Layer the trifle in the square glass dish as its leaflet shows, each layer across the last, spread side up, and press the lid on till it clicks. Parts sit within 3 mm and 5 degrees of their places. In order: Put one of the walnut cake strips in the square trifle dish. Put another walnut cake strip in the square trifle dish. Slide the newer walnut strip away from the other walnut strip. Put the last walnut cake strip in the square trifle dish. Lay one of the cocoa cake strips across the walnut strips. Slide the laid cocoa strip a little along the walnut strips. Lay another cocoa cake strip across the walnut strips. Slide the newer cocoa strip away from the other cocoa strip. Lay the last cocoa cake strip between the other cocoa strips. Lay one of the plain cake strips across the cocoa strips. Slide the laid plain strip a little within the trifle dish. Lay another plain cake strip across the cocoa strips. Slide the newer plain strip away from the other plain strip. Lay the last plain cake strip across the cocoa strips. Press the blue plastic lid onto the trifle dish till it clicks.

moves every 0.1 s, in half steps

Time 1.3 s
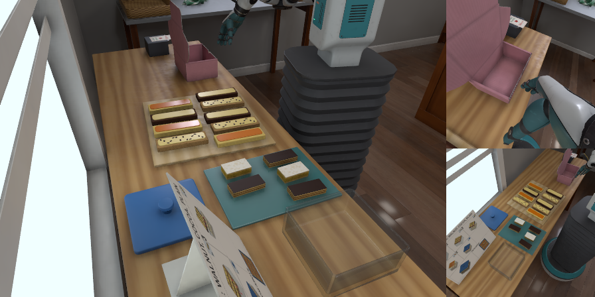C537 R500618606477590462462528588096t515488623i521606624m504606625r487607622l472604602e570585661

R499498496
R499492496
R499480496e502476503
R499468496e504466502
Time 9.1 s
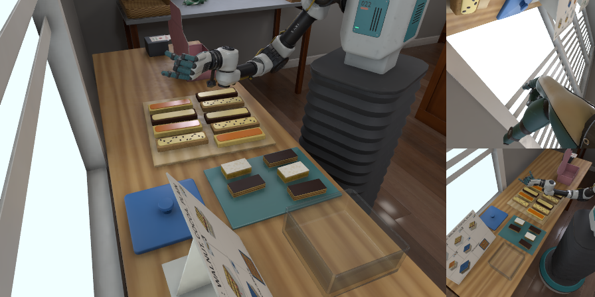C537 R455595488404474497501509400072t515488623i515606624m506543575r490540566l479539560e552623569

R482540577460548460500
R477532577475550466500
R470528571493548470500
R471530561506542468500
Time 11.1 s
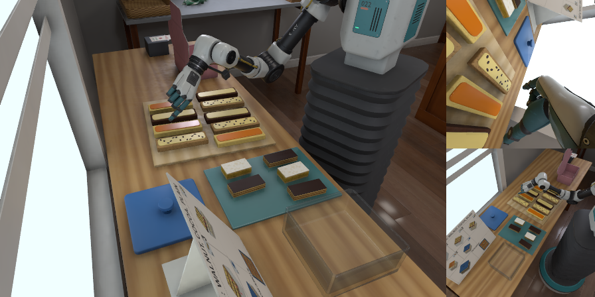C537 R457630481434575505504511401072t515488623i515606624m506543575r490540566l479539560e542623546

R528492460492480486500
R526490464493480490500
R525490469493482490500
R523490473494484492500
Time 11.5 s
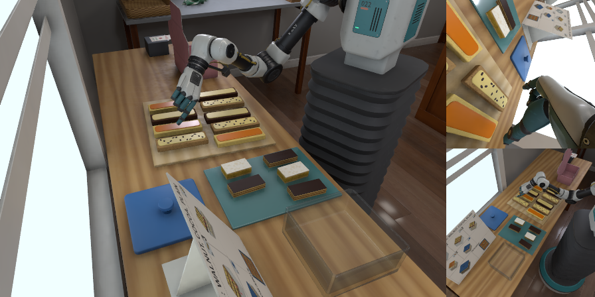C537 R463629473440580493518505402072t515488623i515606624m506543575r490540566l479539560e541622544

R519490479495486494500
R517490480496490495500
R514492485496492495500
R512494489498494497500
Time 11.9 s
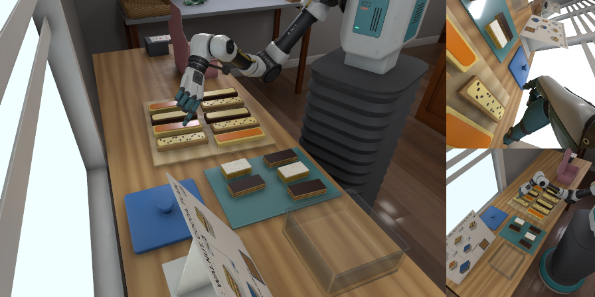C537 R466628469444582486526501404072t515488623i515606624m506543575r490540566l479539560e540621543

R506494495499496498500
hold
hold
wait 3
R506494498
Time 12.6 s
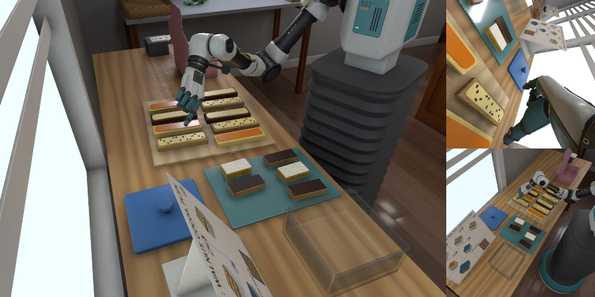C537 R466628468445582484528500404072t515488623i515606624m506543575r490540566l479539560e539621543

hold
hold
hold
R500506500t500506502i500494502
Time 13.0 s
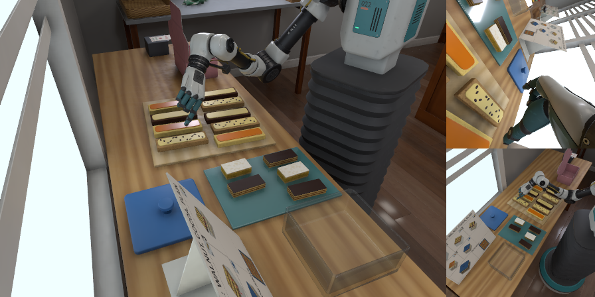C537 R467628468445582484528500404072t515488623i515605624m506543575r490540566l479539560e539621542

R498518501t500512501i500489501
R498526501i500488501
R498526501t500511500i500489500
R498526501498500501500t500503500i500496500m500500499
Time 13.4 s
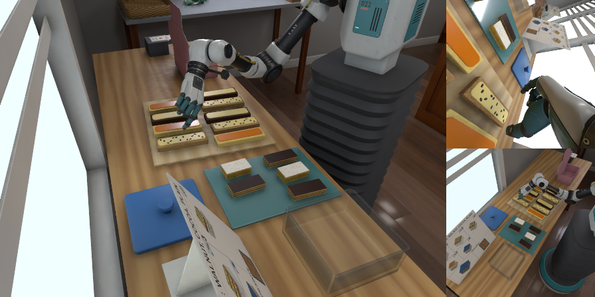C537 R466633469445582484528500404050t515502624i515590625m506543575r490540566l479539560e541622543

R498526501t500519500i500481500m500500497r500501498l500501498
R500526503t500506500i500495500m500500499r500501500l500501500
R498526501t501520499i501482499m500500498r500501498l500500499
R498526501t500494500i500508500m500500502r500500501l500500501
